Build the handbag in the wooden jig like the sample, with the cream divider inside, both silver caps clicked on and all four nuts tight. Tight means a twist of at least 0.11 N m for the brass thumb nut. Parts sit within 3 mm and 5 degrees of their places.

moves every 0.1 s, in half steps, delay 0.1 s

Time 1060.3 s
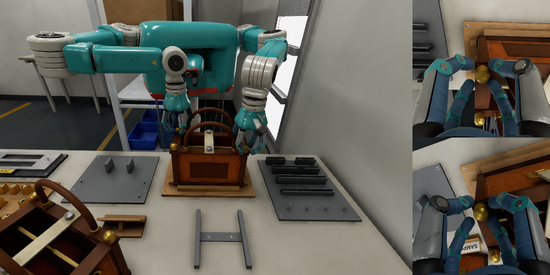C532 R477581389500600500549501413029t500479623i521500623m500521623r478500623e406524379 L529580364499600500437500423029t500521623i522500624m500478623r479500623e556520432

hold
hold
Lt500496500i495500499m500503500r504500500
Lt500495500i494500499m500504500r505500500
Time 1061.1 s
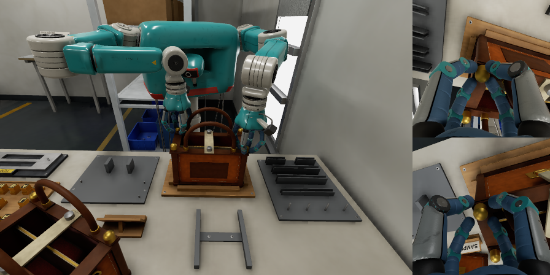C532 R477581389500600500549501413029t500479623i521500623m500521623r478500623e406524379 L529580364499600500452500412020t500516624i515500623m500482623r484500623e556520432

Lt500501499i495500500m500505500r503500500
Li500500499m500505500r500500499
Li500500499m500505500r500500499
Li497500499m500501500r503500499
Lt500488494i480500490m500517490r520500490
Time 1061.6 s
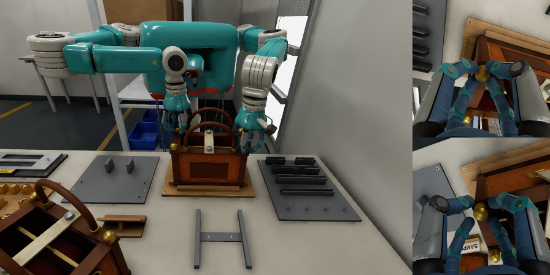C532 R477581389500600500549501413029t500479623i521500623m500521623r478500623e406524379 L529580364499600500452500412016t500517623i515500623m500487624r485500623e556520432

Lt500477486i466500476m500531476r534500476
L498498501500504500500t500471479i459500462m500538464r540500463
L498496501498530501500
L499494503498558501500t500474480i461500463
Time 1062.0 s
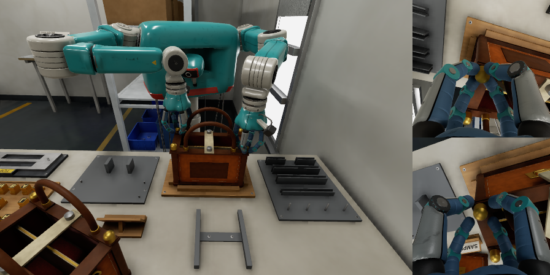C532 R477581389500600500549501413029t500479623i521500623m500521623r478500623e406524379 L529580364499600500448500415011t500514622i512500623m500489622r487500623e556520432

L499494503500572500500t500476483i463500468m500534470r537500468
L499494503500570500500t500475482i463500466m500535468r538500466
L499494503500544500500t500474481i462500464m500536466r539500464
hold
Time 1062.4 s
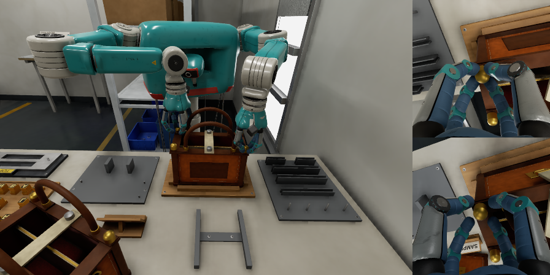C532 R477581389500600500549501413029t500479623i521500623m500521623r478500623e406524379 L529580364499600500415500448011t500514622i511500623m500489622r487500623e556521432

Lt500474480
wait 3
L497492503
hold
hold
L499492503t500479487i468500475m500529477r532500475
Lt500493497i487500494m500512494r513500494
L499492503t500501500i501500500m500499500r499500500
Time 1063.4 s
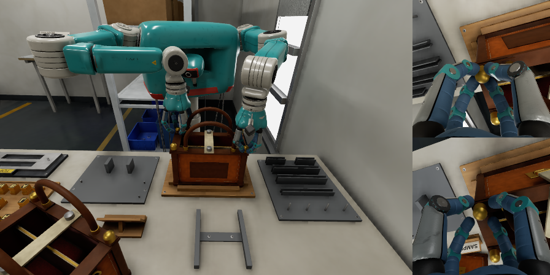C532 R477581389500600500549501413029t500479623i521500623m500521623r478500623e406524379 L529580364500600500413500450011t500514622i512500623m500489622r487500623e556521432

Lt500502500i502500500m500498500r498500500
Lt500503499i502500499m500497499r497500499
Lt500503499i503500499m500497499r497500499
L499496503t500506500i507500499m500492500r493500500
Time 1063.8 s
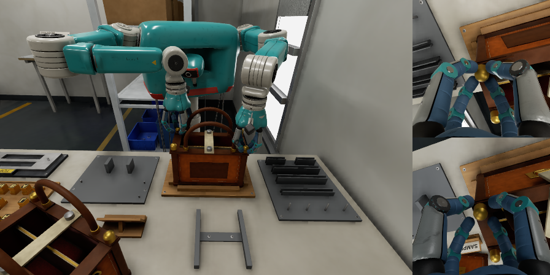C532 R477581389500600500549501413029t500479623i521500623m500521623r478500623e406524379 L529579364499600500413500451018t500517622i515500624m500486623r484500623e556520432

Lt500504501i508500499r494500500
Lt500502501i506500500
Li502500500r498500500
Lm500499500
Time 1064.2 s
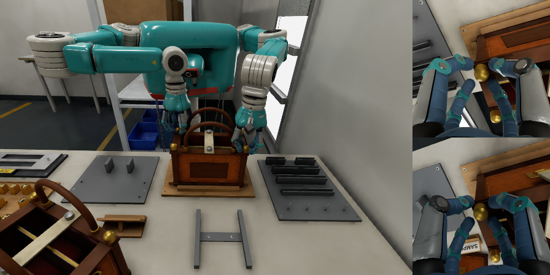C532 R477581389500600500549501413029t500479623i521500623m500521623r478500623e406524379 L529579364499600500413500451029t500521623i522500623m500479623r478500623e556520432

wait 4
L501500502
hold
hold
hold
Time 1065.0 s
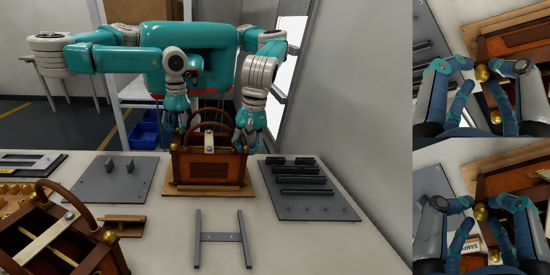C532 R477581389500600500549501413029t500479623i521500623m500521623r478500623e406524379 L529580364499600500413500451029t500521623i522500623m500478623r478500623e556521432

R498498501498492501500
R498498501498482501500
R501496502500466500500
R501496502500452500500
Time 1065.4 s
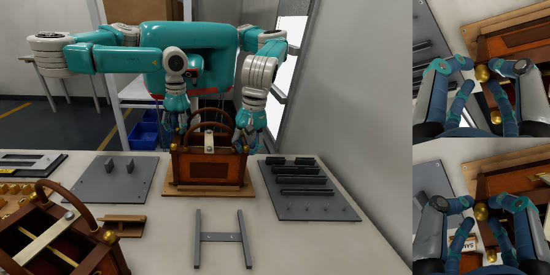C532 R477581389499600500557500418029t500479623i521500623m500521623r478500623e406524379 L529580364499600500413500451029t500521623i522500623m500478623r478500623e556521432

R501496502500446500500
R499498503500448500500
R499498503500462500500
R499498503500476500500
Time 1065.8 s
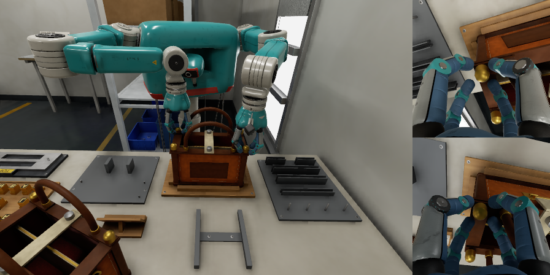C532 R477581389499600500584501446029t500479623i521500623m500521623r478500623e406524379 L529580364499600500413500451029t500521623i522500623m500478623r478500623e556521432

hold
hold
hold
Rt500505500i496500500m500495500r504500500
hold
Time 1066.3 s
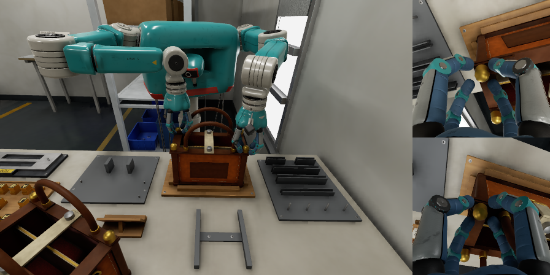C532 R477581389499600500588501452029t500479623i521500623m500521623r478500623e406524379 L529580364499600500413500451029t500521623i522500623m500478623r478500623e556521432

Rt500505500i496500500m500495500r504500500
Rt500505500i496500500m500495500r505500500
Rt500505500i496500500m500495500r505500500
Rt500501500i496500500m500495500
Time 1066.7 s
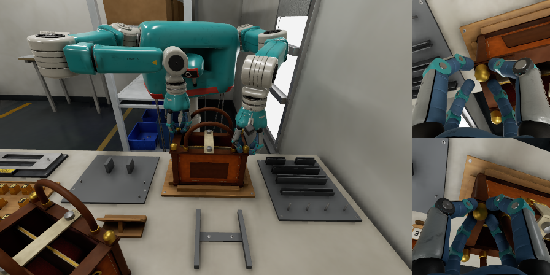C532 R477581389499600500588501452018t500485623i516500623m500516623r483500623e406524379 L529580364499600500413500451029t500521623i522500623m500478623r478500623e556521432

Rt500499500i495500500m500494500r501500500
Ri495500500m500499499
Rt500503499i499500499m500497498r503500499
Rt500515493i483500490m500481489r519500490
Rt500523486i472500479m500469478r531500479
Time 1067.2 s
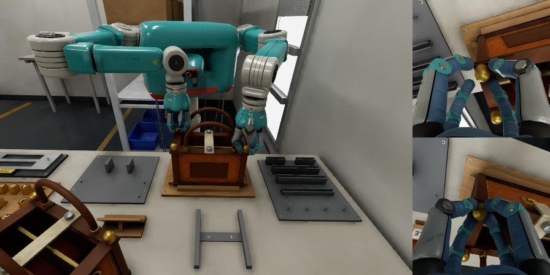C532 R477581389499600500588501452016t500485624i513500623m500514624r484500624e406524379 L529580364499600500413500451029t500521623i522500623m500478623r478500623e556521432

Rt500523485i471500478m500468476r531500477
R500496500500516500500t500523484i470500477m500468475r532500476
R498494501499546498500t500525482i468500474m500465471r535500472
R498494501499566498500t500528479i466500470m500463467r538500467
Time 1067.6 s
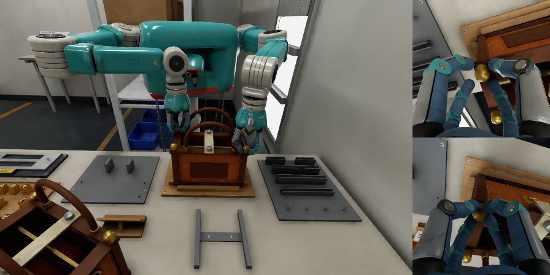C532 R478581389499600500583501444011t500486623i511500622m500511623r485500623e406524379 L529580364499600500413500451029t500521623i522500623m500478623r478500623e556521432

R496494501500574500500t500529477i466500468m500463465r539500464
R496494501500558500500
R499494503500528500500t500528478m500462464r538500465
hold
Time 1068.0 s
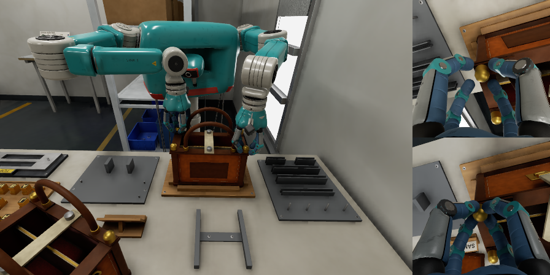C532 R477581389500600500550500413010t500488622i511500622m500512623r487500622e406525379 L529580364499600500413500451029t500521623i522500623m500478623r478500623e556520432

hold
Rt500522485i471500477m500468475r531500476
Rt500508496i489500494m500488494r512500494
Rt500499500i501500500m500501500r499500500
Rt500498500i502500500m500502500r498500500
Rt500497500i502500500m500503500r497500500
Rt500497499i503500499m500503499r497500499
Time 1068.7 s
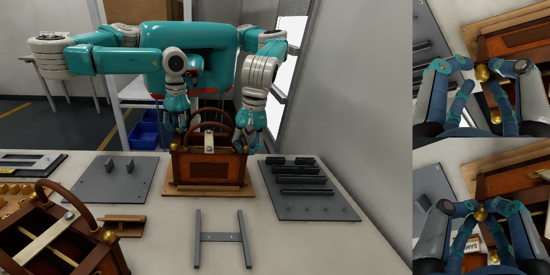C532 R477581389500600500549500413015t500485623i513500623m500514624r484500623e406525379 L529580364499600500413500451029t500521623i522500623m500478623r478500623e556520432

Rt500493500i507500500m500508499r494500500
Rt500495500i507500500m500507500
Rr496500501
Ri503500501m500502501
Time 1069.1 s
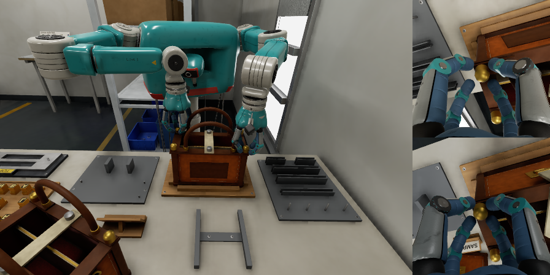C532 R477581389500600500549500413027t500480623i519500622m500520623r480500623e406525379 L529580364499600500413500451029t500521623i522500623m500478623r478500623e556520432

hold
hold
R499486503 L498484501
R500472504499500498500t500503501i496500500m500495500r505500500e500480500 L499472503499500503500t500497500i497500500m500504500r503500500
R495466504500500489500t500504501i495500500m500494500 L503466503498500511500t500496500i496500500r504500500
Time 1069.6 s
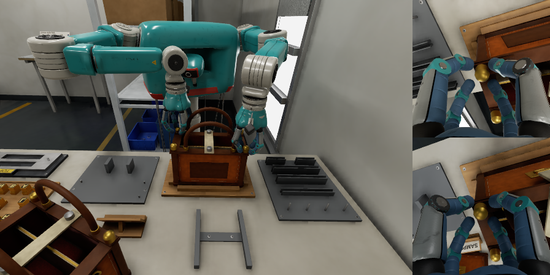C532 R477580389499600500549500413030t500479623i522500623m500522624r478500623e406524379 L529579364499600500413500451029t500521623i522500623m500478623r478500623e556520432

R489468504500498477500i495500500r505500500 L510468503500500523500t500496500m500505500
R483478500499494462500t500503499i494500498m500494498r506500498 L514478503501496538500t500499500i499500500m500501500r501500500
R482486496497486456500t500509496i487500494m500486494r514500494 L515488507503488544500t500494497i491500496m500510496r510500496
R486492490491464465500t500501500i499500500m500500499r501500500 L514492516509464535500t500499500i498500500m500501500r502500500
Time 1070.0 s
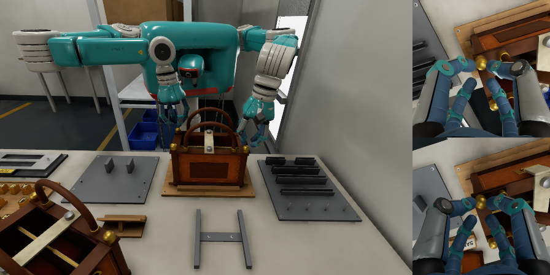C532 R476574389517599500550491414020t500483623i517500623m500516623r483500623e395522382 L531573364482598500415484450022t500517623i518500623m500482623r482500623e564519433

R492494484481440477500m500503501 L509494524518440521500t500495498i493500497m500508497r508500497
R495496476471420490500i506500503 L504496533528420511500t500490495i486500493m500514492r513500493
R498498471465406498500 L499498539536408504500t500501502i502500502m500498502r498500502
R499498468461400499500 L500498540539402501500t500499500i498500500m500502500r502500500
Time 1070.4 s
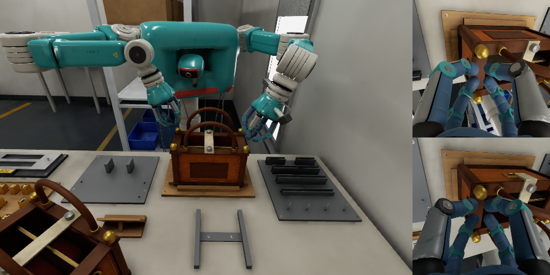C532 R474573386535594499577471444017t500484623i515500623m500515622r486500623e383524386 L532572369464593500447479418009t500512621i511500620m500490620r489500620e577521437

R499498468461400499500r499500500e500496500 L500498540538400499500t500507504i508500505m500491505r492500505
R499496468462400501500e506496498 L498496541538398499500m500494502r495500502
R499496468460398500500e506498498 L498496541539398501500i505500502
R500498470460398500500e504500499 L500498540540400500500e527476522
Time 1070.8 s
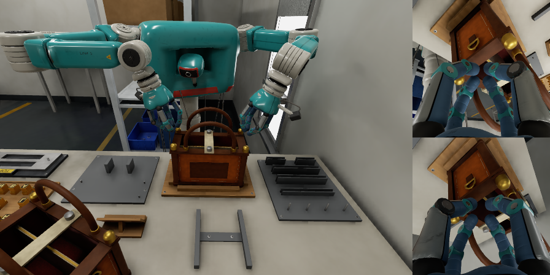C532 R474573378535594500592465521019t500484623i516500623m500516623r484500623e383523386 L532572377464593499519506402015t500515623i514500622m500487622r487500622e586518442

R499498468461400499500e506502498 L500498540540402500500e522468518
R501496468461400499500 L499494537537404501500e522472518
R500498470460400500500 L498498535536404499500e516478513
R500496472460400500500 L498504522538404499500e505480507
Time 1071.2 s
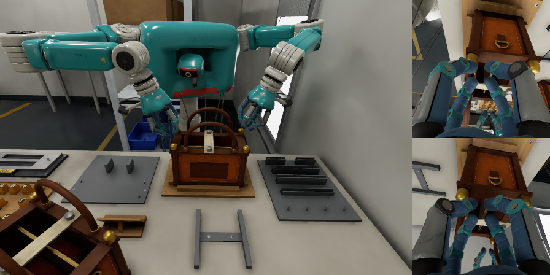C532 R474573371536593500547482586019t500484623i516500623m500516623r484500623e384523386 L532572386464593500579530447019t500516623i516500623m500484623r484500623e592512446

R500498472460400500500 L493508511537404501500e496480500
R500504478460398500500 L493512505534412500500
R503508490462400501500 L496508501530426500500
R504510499466412500500 L496506501519448499500
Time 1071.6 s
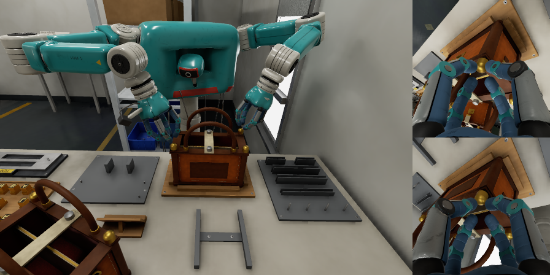C532 R474574365536593500473510596019t500484623i516500623m500516623r484500623e386525385 L532574389464593500592535519019t500516623i516500623m500484623r484500623e592507447

R504510500470426500500 L496502501511470500500
R503506501478448500500 L497498503506486500500
R503502501487470500500
R501500502494486500500
